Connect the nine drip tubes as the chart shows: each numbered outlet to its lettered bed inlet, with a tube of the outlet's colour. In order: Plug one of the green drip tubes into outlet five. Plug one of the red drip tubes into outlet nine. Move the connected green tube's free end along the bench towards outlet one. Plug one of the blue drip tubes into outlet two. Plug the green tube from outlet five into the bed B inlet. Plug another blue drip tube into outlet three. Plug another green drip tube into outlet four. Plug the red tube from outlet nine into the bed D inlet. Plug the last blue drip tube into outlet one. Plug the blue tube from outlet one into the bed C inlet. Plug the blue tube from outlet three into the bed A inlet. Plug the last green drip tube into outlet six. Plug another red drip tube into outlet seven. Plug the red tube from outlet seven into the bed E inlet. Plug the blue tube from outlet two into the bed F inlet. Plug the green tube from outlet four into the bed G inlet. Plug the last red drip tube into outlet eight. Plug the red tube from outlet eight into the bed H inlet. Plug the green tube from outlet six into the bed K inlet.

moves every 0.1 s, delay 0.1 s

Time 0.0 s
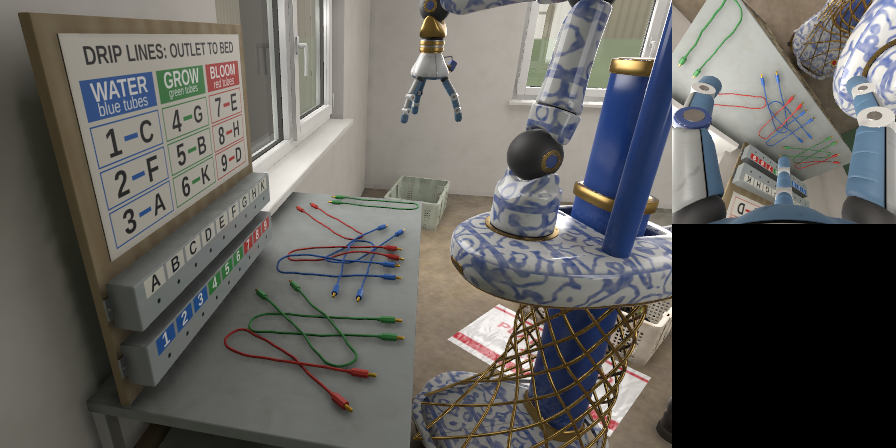C524 R558546534500600500517500402142t500418647i571541647m429541647e627477490

hold
B500502500
B501509500
B502518500
B504527500
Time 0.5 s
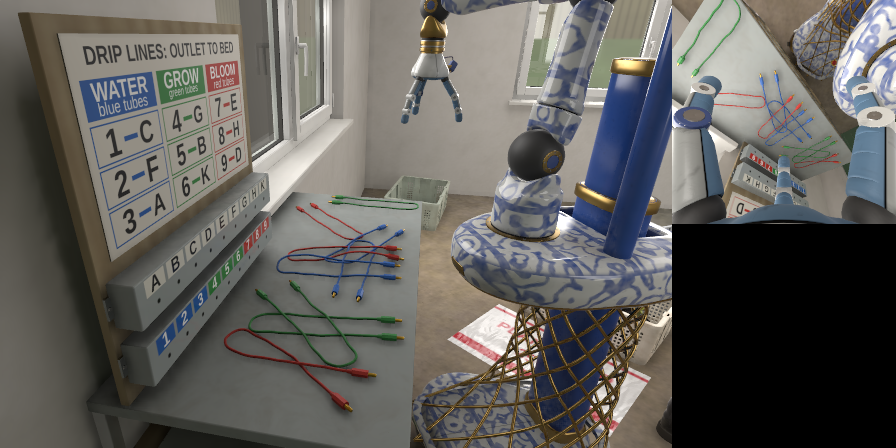C524 R558546530500600500517500402142t500418647i571541647m429541647e627477486

B505535500
B506541500
B506547500
B506551500
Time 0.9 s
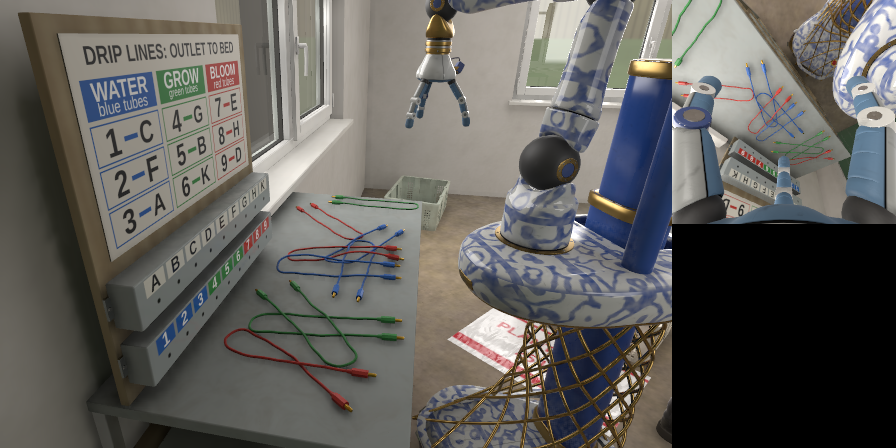C524 R559546513500600500517500402142t500418647i571541647m429541647e628477469

B507555501
B507556501
B507555500
B507554500
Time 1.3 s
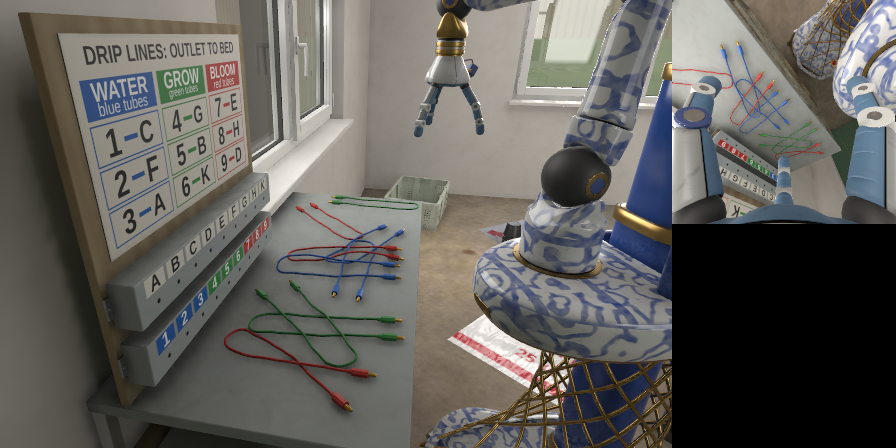C524 R560546488500600500517500402142t500418647i571541647m429541647e629477445

B507551500
B506546500
B505540500
B504533500
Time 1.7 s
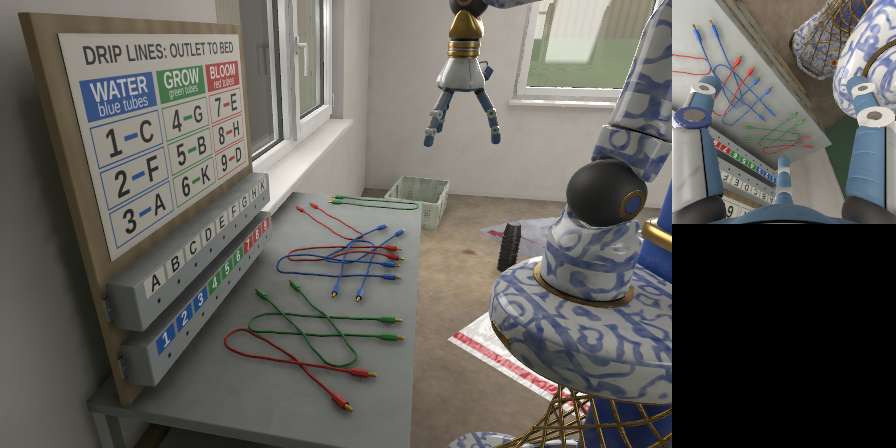C524 R561546468500600500517500402142t500418647i571541647m429541647e630477425

B503525500
B502517500
B501508500
hold
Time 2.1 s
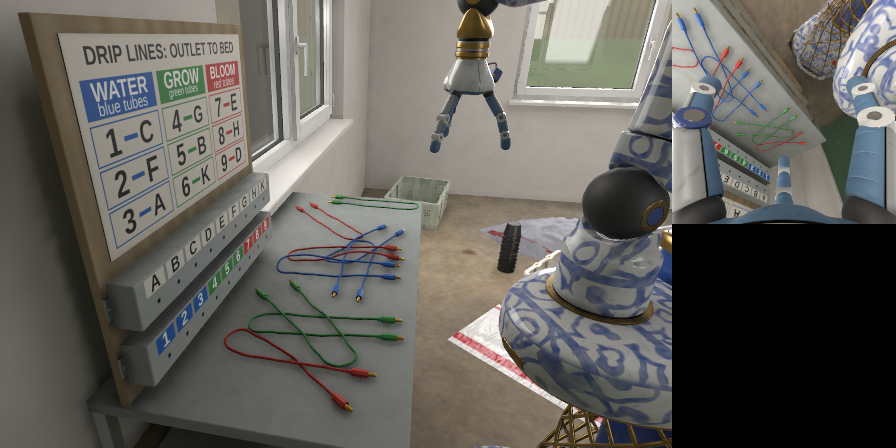C524 R562546460500600500517501402142t500418647i571541647m429541647e630477417

hold
hold
hold
R493505499t500504500i496498500m504498500
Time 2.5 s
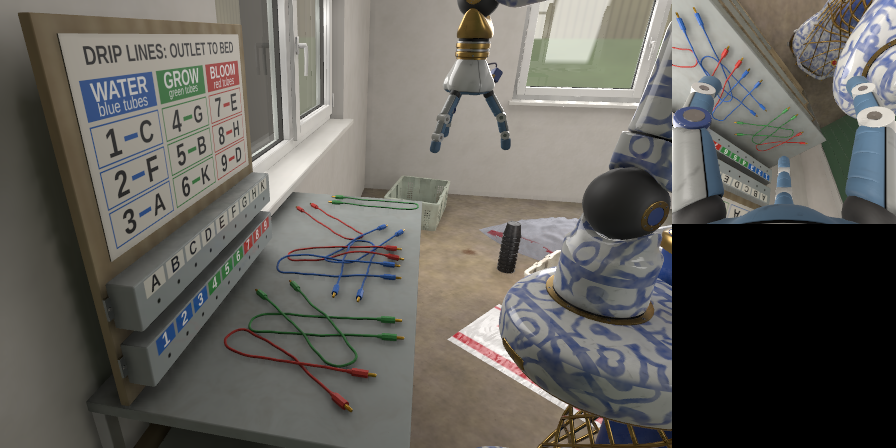C524 R562546460500600500517500402142t500418647i571541647m429541647e630477417

R484511499t500510500i492495500m508495500
R473518497500503500500t500512500i490494500m510494500
R465523496500506501500t500510500i491495500m509495500
R457529496501510503500t500507500i491495500m509495500
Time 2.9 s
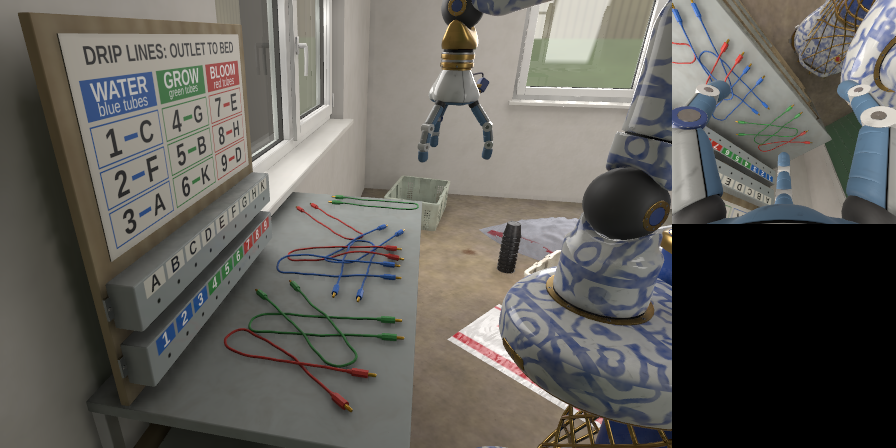C524 R551553459500600500513500401123t500430647i560535647m440535647e617475414

R451533495501515504500t500505500i491495500m509495500
R448535495500518505500t500505500i491495500m509495500
R447536495500520505500t500506500i491495500m509495500
R447536495500522506500t500507500i491495500m509495500
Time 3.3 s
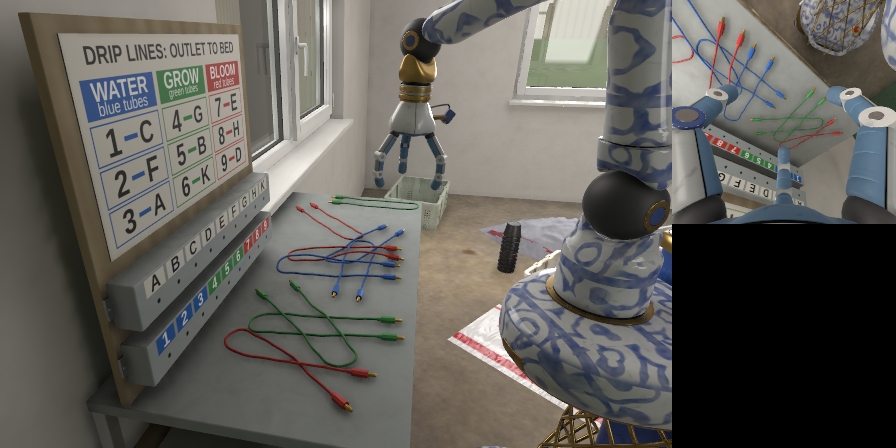C524 R529568457495600501489500401103t500437647i550529647m450529647e589477406

R447536495500523506500t500508500i491494500m509495500
R446536495499523507500t500508500i490494500m510494500
R446537495499523507500t500508500i490494500m510494500
R447536495498522507500t500508500i490494500m510494500e454529493
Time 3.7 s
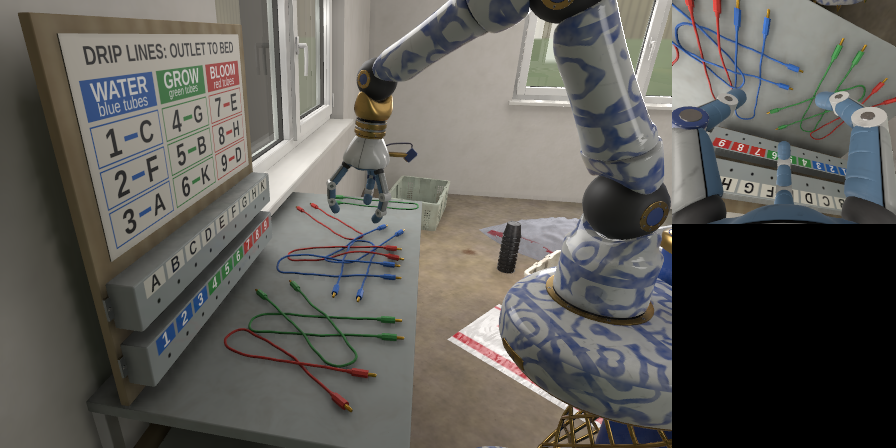C524 R506583455488599503457497410079t500447647i539522647m461522647e566487402

R446536494498521506500t500508500i489494500m511494500
R446536494498519506500t500510500i489494500m511494500
R447536495498516506500t500512499i489494499m511493499
R448535495498512505500t500512499i495497499m505497499
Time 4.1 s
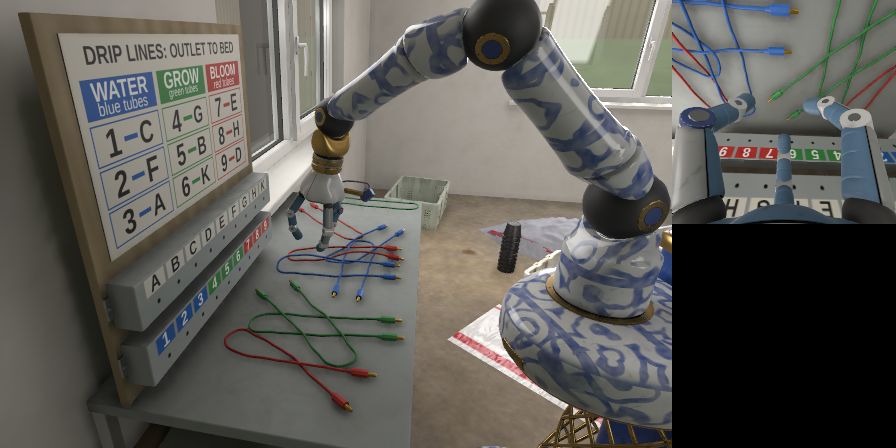C524 R483599453482598504434491425052t500459647i526515647m474515647e548502400

R449535494498508503500t500513500i495497500m505497500e468543503
R455532495499504502500t500512500i497498500
R463528496t500501500i496498499m504498499
R477521498t500509497i485491494m515491494
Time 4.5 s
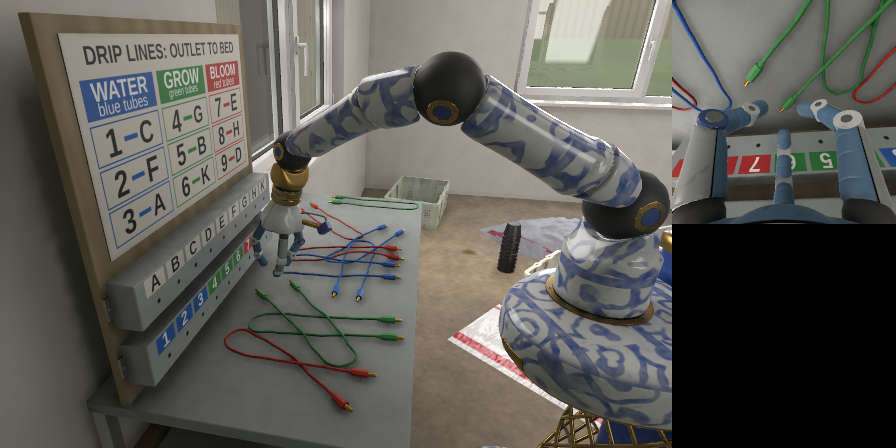C524 R464613451481598504429489431036t500472647i522512646m478512647e536520403

R488516499t500502500i499499500m501499500
R495509500t500511497i490494496m510494496
Rt500500502i507504503m493504503
Rt500499501
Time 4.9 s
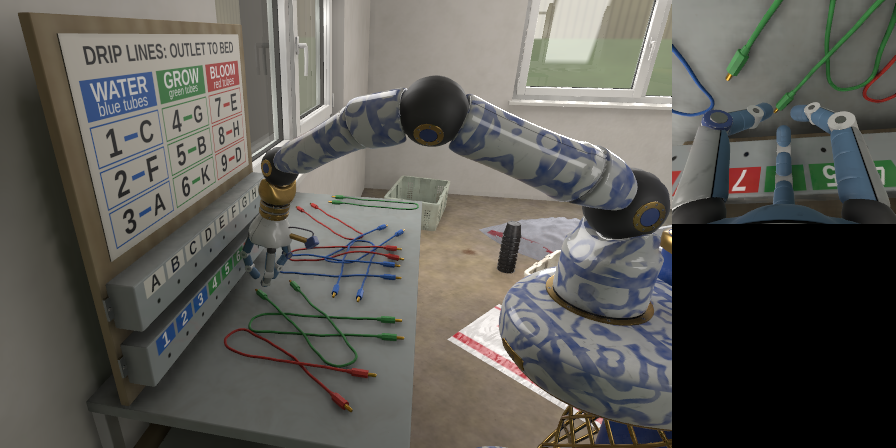C524 R461618451480598504429488431019t500479645i514508644m486508644e534524404

hold
R499501499t500501501i501501501m499501501
R499508497t500504499i494497498m506497498
R498516494501499500500t500502500i499499500m501499500
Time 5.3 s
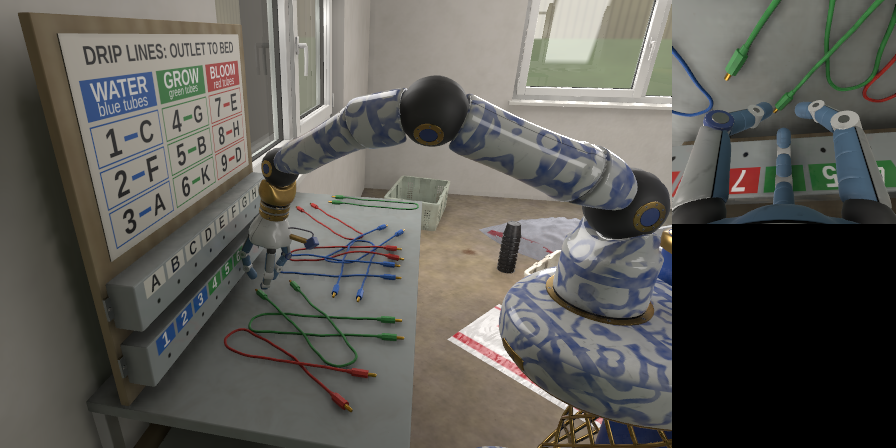C524 R461619450480598504429488431028t500478647i519511646m481511646e533524404

R498519495501498500500
R498517498500498500500i502501501m498501501
R499510500
hold
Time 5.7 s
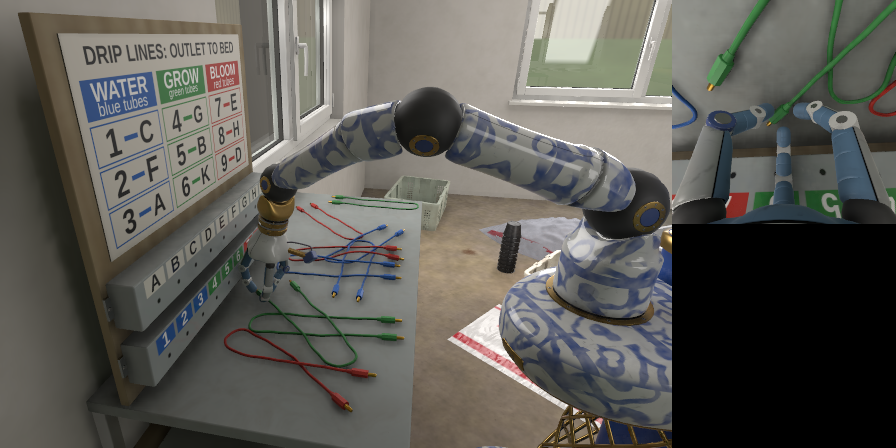C524 R460626449480598504430489429027t500478647i519510647m481510647e532528404

hold
Rt500503500i498499500m503499500
Rt500505500i496498500m505498500
R500500500t500505500i496498500
Rt500505500i495498500m504497500
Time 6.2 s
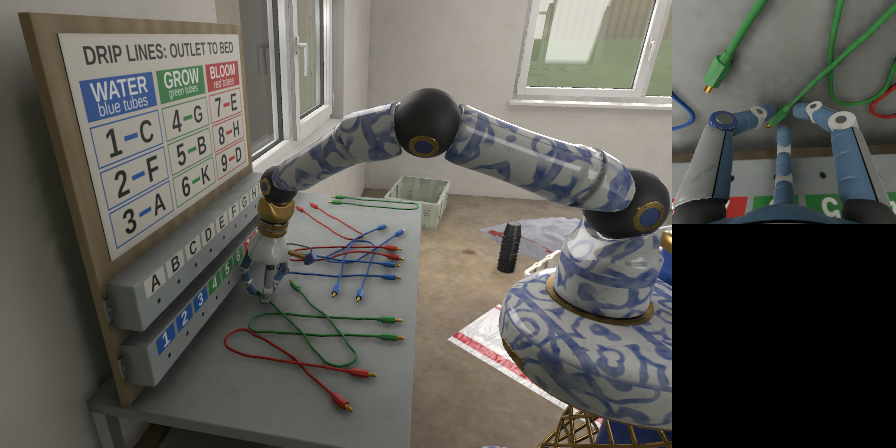C524 R460626449480598504431489429021t500482647i517509647m484509647e532528404

Rt500503499i496498498m504497498
Rt500510495i487493493m513492493
Rt500503499i497498498m504498498
Rt500503499i496497498m504498498
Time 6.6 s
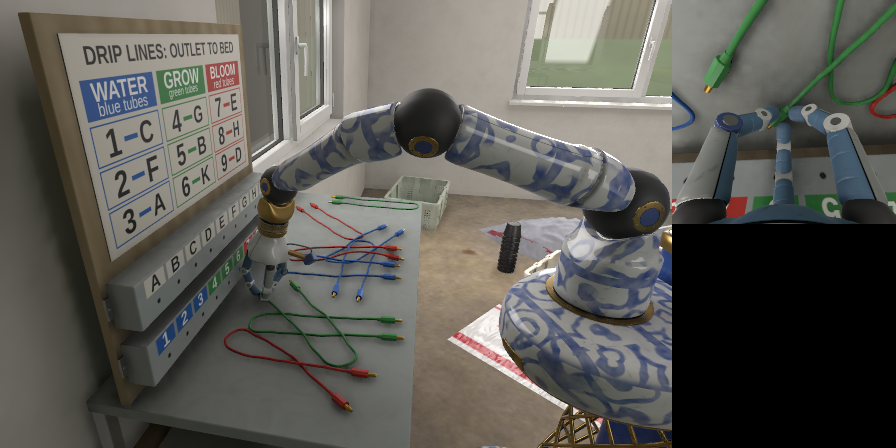C524 R460626449480598504431489429005t500489644i509506643m492505644e532528404

Rm501499500
R500501500
hold
R500502501
hold
R500503500
Rt500501500
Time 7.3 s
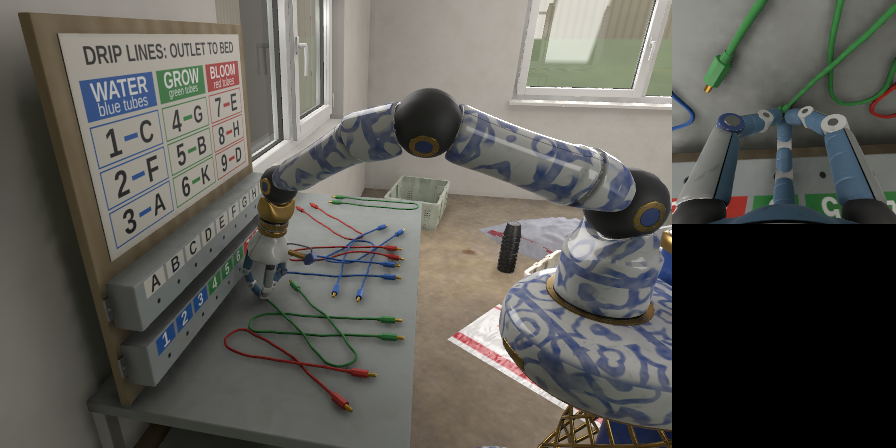C524 R460626449480598504431488429004t500489645i508505643m493505644e532528404

R502503500499500496500
R504503500499500493500
R504503499498500491500t500502499i499498500
R505503499498500490500
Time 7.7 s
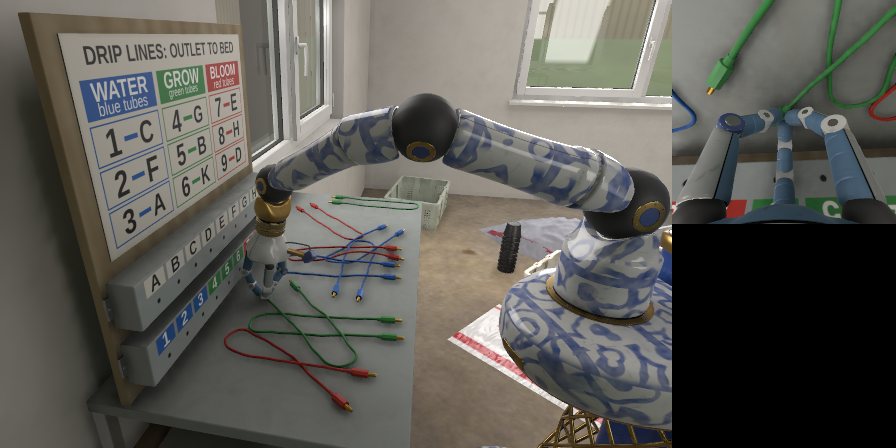C524 R461626448488599502430493429004t500489645i507506643m493506644e531531405

R506503500498500490500
R506504500498500491500
R503504500499500494500t500499500i502499501m499499500
R501503501t500495501i507501502m495501501
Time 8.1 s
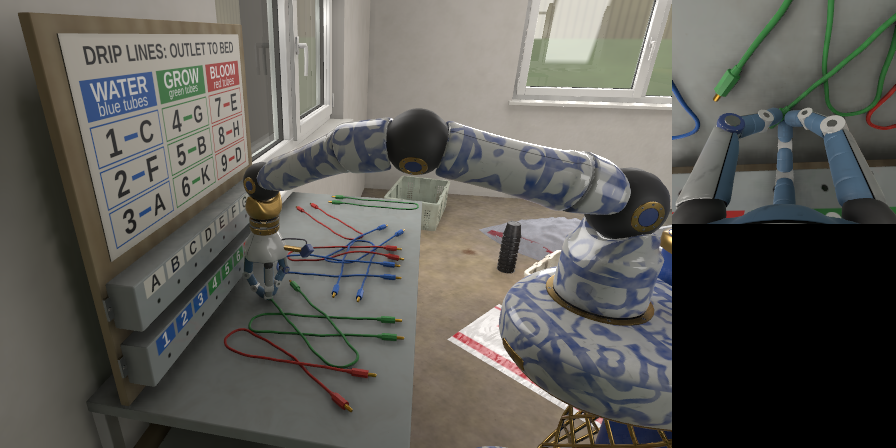C524 R463626448499600500430500429004t500489644i506506643m492506645e529536408

Rt500496502i503499503m496501502
Rt500496502m496501502
hold
Rt500498501i498497501
